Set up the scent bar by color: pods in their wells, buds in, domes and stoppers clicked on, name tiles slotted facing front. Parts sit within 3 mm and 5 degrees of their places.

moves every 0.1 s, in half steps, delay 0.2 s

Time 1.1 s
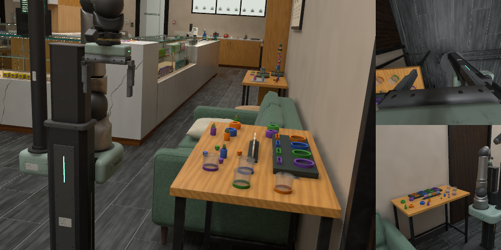C515 R448553513500600500402500520110e420488599

hold
B500500498
B500500493
B500499487
B500499480
B500499473
B500498467
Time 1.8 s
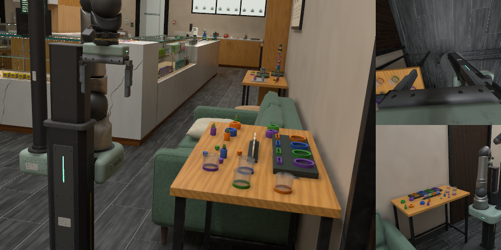C515 R446553513500600500402500522110e420488599

B500497461
B500497456
B501497450
B501497444
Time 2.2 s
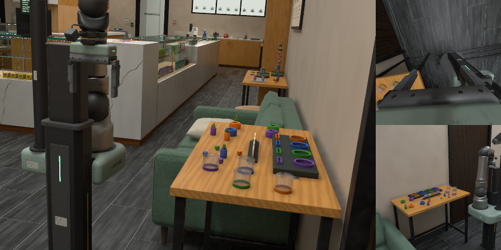C515 R436553509500600500406500533110e420488598

B500497439
B501496435
B502496432
B501495428
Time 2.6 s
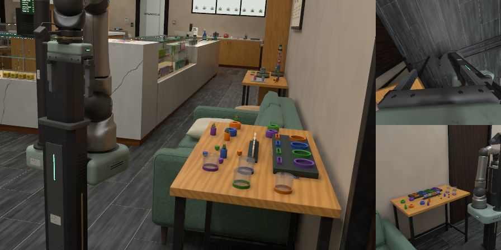C515 R423553506500600500412500547110e420488597

B501495425
B503495422
B503495420
B503495418
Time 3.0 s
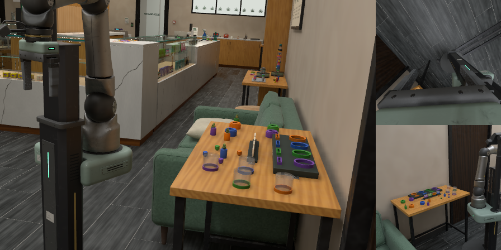C515 R401553507500600500426500567110e421489595

B504496418
B504496417
B503495418
B504496418
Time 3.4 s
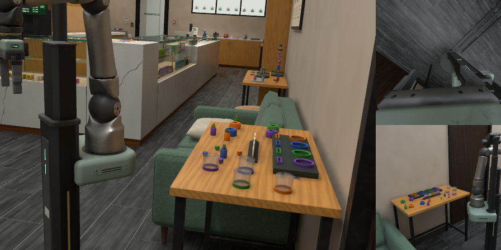C515 R382553513500600500443500582110e421489594

B505497419
B505497420
B504497423
B504497426
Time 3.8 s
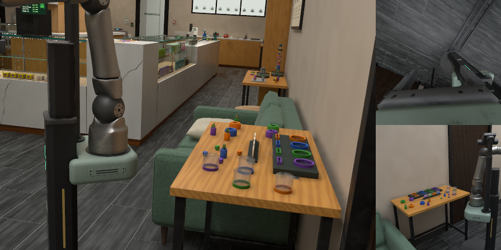C515 R361553527500600500468500595110e421488594

B504499429
B504499432
B504498436
B504499441
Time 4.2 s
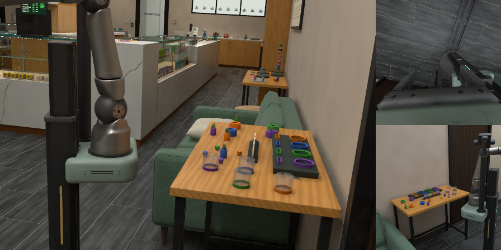C515 R349553540500600500488500599110e421489594

B503500446
B502499451
B502499457
B502500463
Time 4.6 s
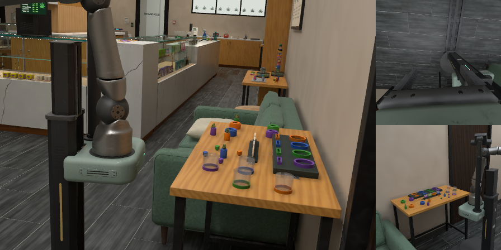C515 R339553557500600500508500600110e421488594

B502500469
B501500475
B501500482
B501500488
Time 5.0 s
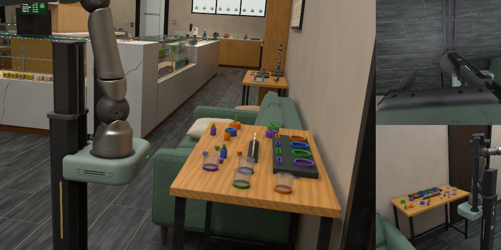C515 R336553565500600500518500598110e421488594

hold
hold
hold
R517500485500496500500
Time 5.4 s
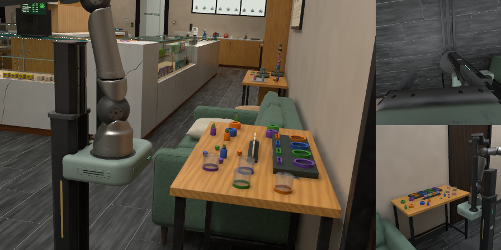C515 R335553569500600500522500597110e422488595

R540500467500490500500
R561498447500484500500
R576500435500480500500
R583500428500478500500
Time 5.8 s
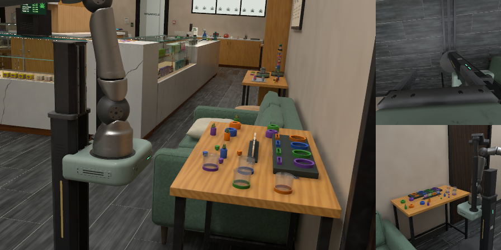C515 R339553565500600500519500598110e424488595

R583500428500476500500
R583500428500476500500
R586500428498476499500
R586500428498476499500
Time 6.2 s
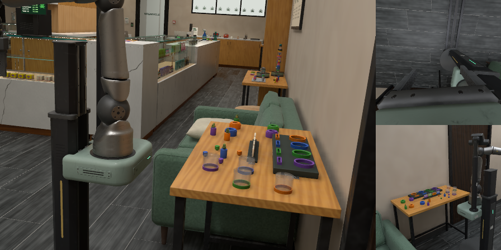C515 R359553548500600500499500600110e435487598

R583500428501474498500
R585500429501474498500
R585500432498474499500
R591500438498474499500
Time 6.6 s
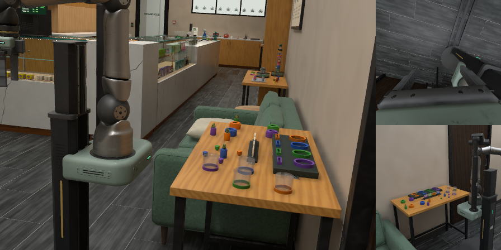C515 R378553532500600501480499598110e438487598

R594500443500476500500
R599500451500476500500
R601500458498474499500
R604500465498474499500
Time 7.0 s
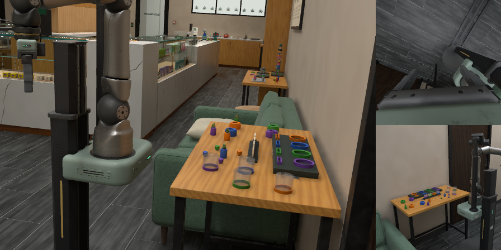C515 R398553518500600500462499592110e440487599

R605500470500474500500
R607500479500474500500e513500502
R608500487501474498500e515500503
R608500494499476497500
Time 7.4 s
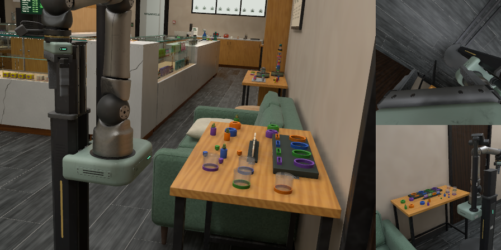C515 R421553511499600500444499583110e442487599

R611500501498474499500
R610500510500474500500
R608500516501474498500
R608500523501476498500
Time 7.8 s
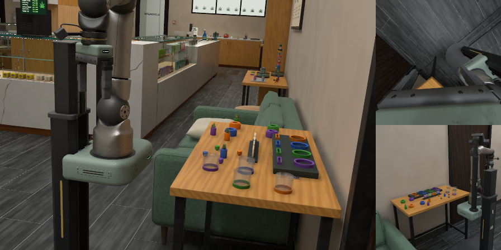C515 R446553510499600500429500570110e443487600

R607498532500476500500
R602498538498474499500e513502516
R599500543498474499500e515502517
R596502551501474498500e510502517
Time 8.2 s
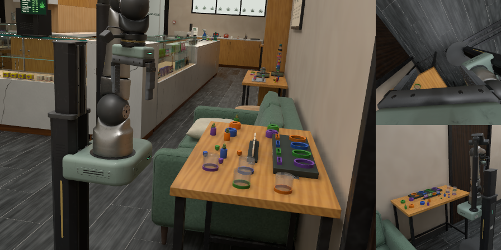C515 R467553515499600500418499557110e444487602

R594500557501474498500
R590500564500474500500
R585500570500476500500
R579500576501476498500
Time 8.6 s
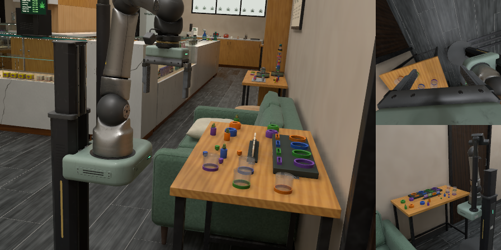C515 R488553526500600500408500539110e447488606

R573502581501474498500e506504531
R568504585498474499500e507506536
R563506589496474499500e503506538
R556508592494474501500e501508542
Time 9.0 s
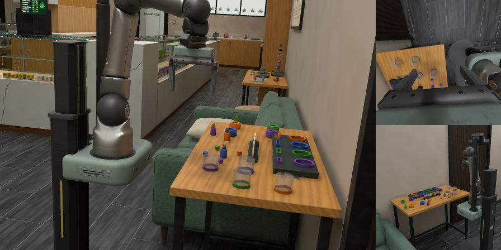C515 R506553542500600500402500521110e447488611

R551510595494476501493e499508548
R543514600493476500500e494512554
R536516600491474499500e489514555
R532516602492474497500e484516555
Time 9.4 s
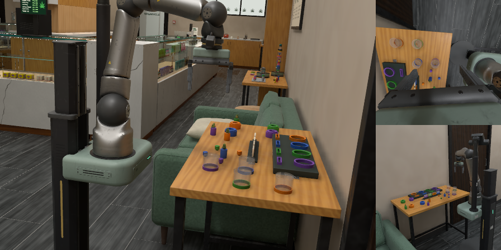C515 R520556566500600495400499499103e447491623

R528518601491474499492e483516554
R528520601489476498500e482516551
R528520601488476497496e482518548
R528522601489476495500e484520545
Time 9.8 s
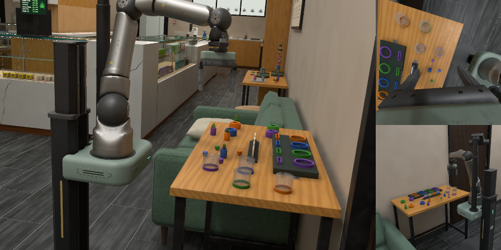C515 R527560588502599487402499479095e444494636

R529524602489476495496e486520541
R528524601489478495500e492520540
R528524601491478496496e493522542
R529528602492478494500e497526544
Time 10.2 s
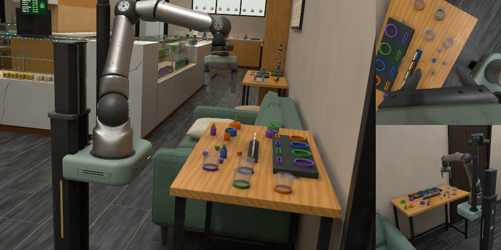C515 R533564608508598480407500464087e441498643

R529528600490480493500e498528545
R528530601490480493500e501532544
R529530600492482494493e506534545
R529532600492482494500e507536546
